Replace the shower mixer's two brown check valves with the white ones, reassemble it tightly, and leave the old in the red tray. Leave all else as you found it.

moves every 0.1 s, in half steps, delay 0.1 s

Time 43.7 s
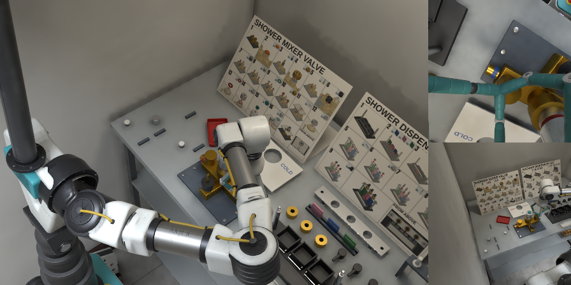C552 R537841469500600501437500578000t500497666i504502666m496503666e530757377

R498504500
hold
hold
R501506506t500517488i478487484m522487484
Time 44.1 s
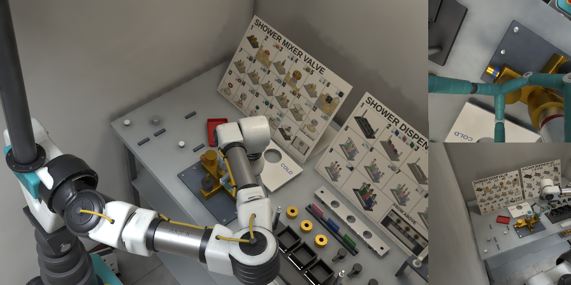C552 R537841469500600501437500578000t500497666i504502666m496503666e530757377

R507508517i479488485m521488485
R507508529t500516489i480488486m520488486
R501510538t500515490
R486510539i481489487m519489487
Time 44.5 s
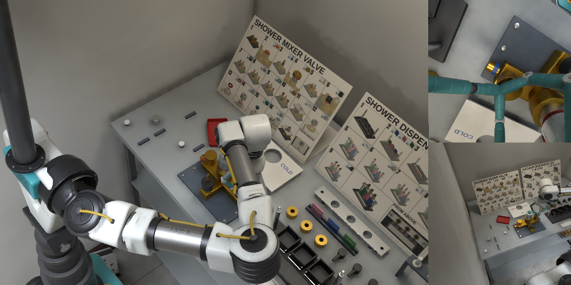C552 R538841471500600501437500578000t500496666i504502666m496502666e531756381

R471510529
R460510515
R455510498t500515491m518490488
R460510480
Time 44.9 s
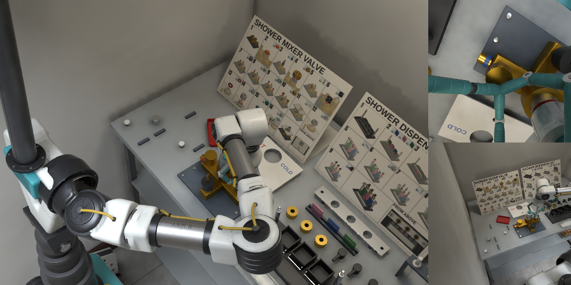C552 R535841475500600501437500578000t500496665i504502666m496502666e532755384

R472510466i482490488
R489510459
R507512458t500514491
R521512468
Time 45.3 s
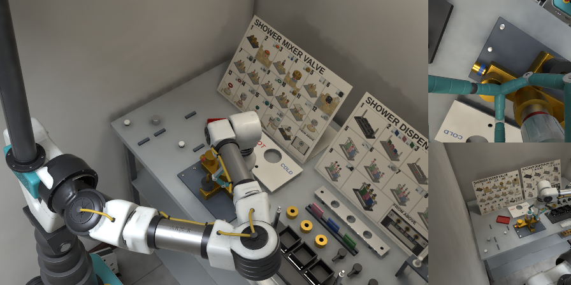C552 R531841471500600501437500578000t500497665i504503666m496503666e531756380

R533512482
R536512500
R533512517
R522512531
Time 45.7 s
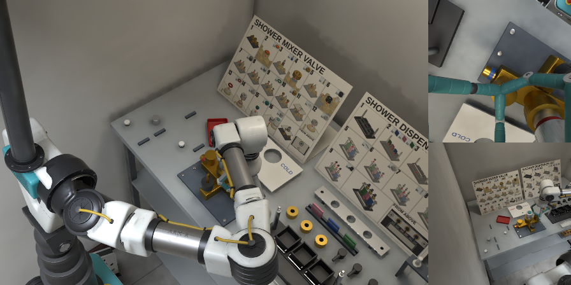C552 R536841469500600501437500578000t500497665i504503666m496503666e531758377

R507512539
R488510539
R471510531
R460510517
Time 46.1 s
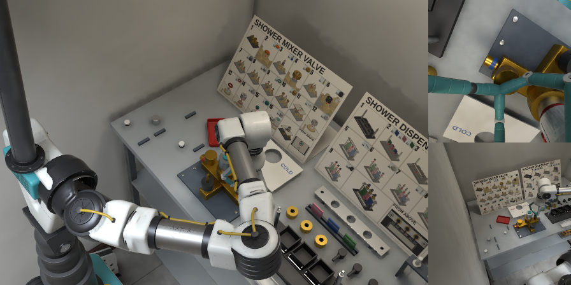C552 R537841473500600501437499578000t500496665i504502666m496502666e532757382

R453510498
R458510481
R470510467
R489510461
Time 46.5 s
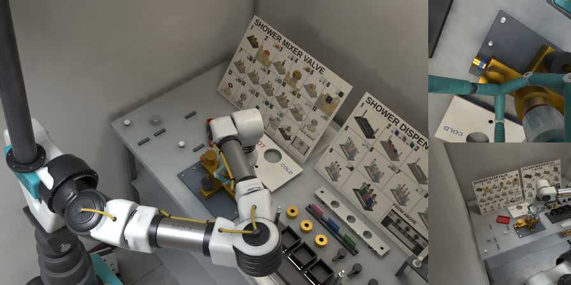C552 R532841474500600501437500578000t500496665i504502666m496503666e532757383

R507512460
R521512468
R533512482
R536512500
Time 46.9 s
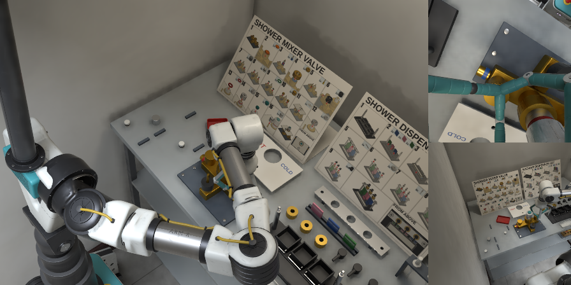C552 R533841469500600501437500578000t500497665i504503666m496503666e531758377

R533512517
R522512531
R507512539
R488512539
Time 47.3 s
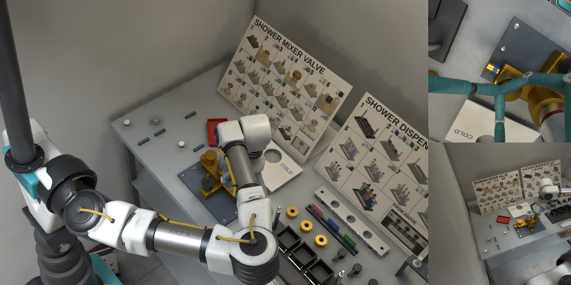C552 R538840470500600501437500578000t500497665i504502666m496503666e531759379

R471510531
R458510517
R453510498
R458512481
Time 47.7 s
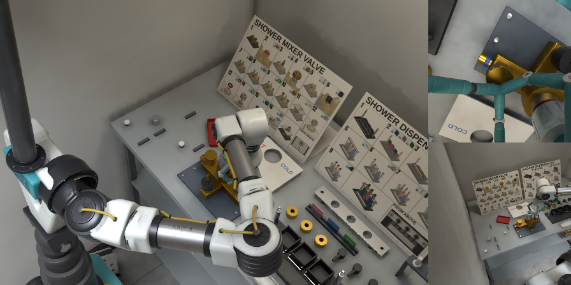C552 R534840475500600501437499578000t500496665i504502666m496502666e533757383

R472512466
R489512459
R505512461
R521512468
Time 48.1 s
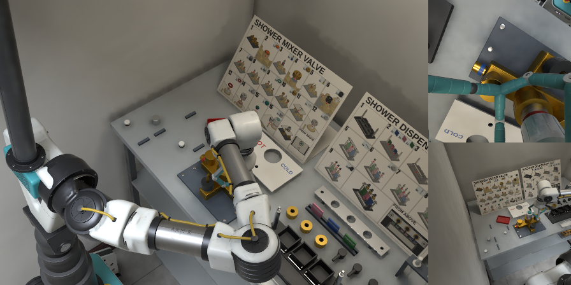C552 R532840471501600501437500578000t500497665i504503666m496503666e531759378

R533512482
R536512498
R533512517
R522514531
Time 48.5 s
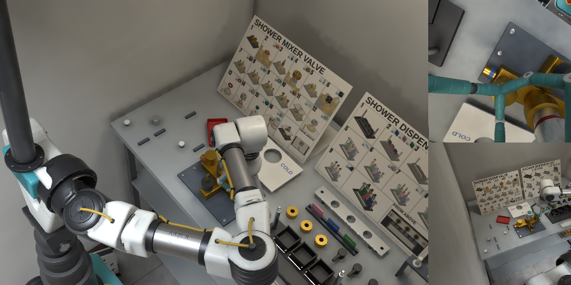C552 R535840469500600501437500578000t500497665i504503666m496503666e531760377

R505512540
R486512539
R471512531
R460512517
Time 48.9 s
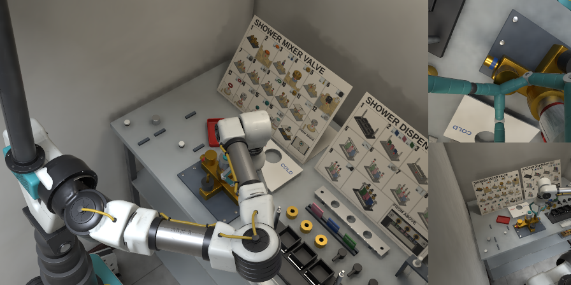C552 R537840474500600501437499578000t500496665i504502666m496502666e533759382

R453512498
R458512481
R470512467
R487512460
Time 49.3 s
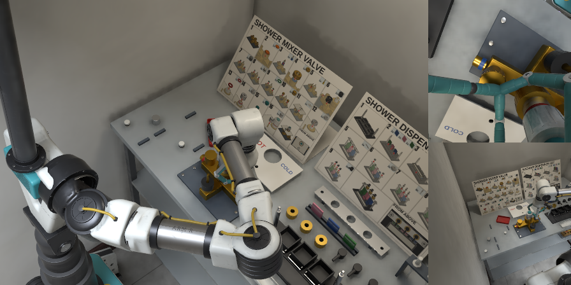C552 R532840473500600501437500578000t500497665i504502666m496503666e532759381

R505512461
R521512468
R533512482
R536512498
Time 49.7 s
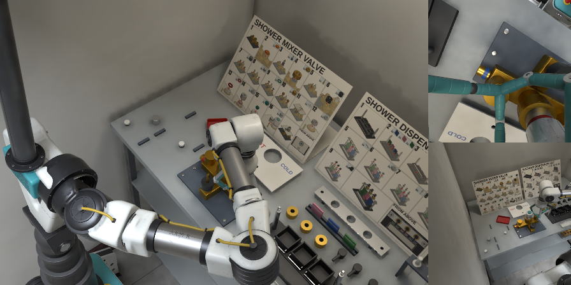C552 R533840469500600501437500578000t500497665i504503666m496503665e531761377

R533512517
R522512531
R505512540
R486512539
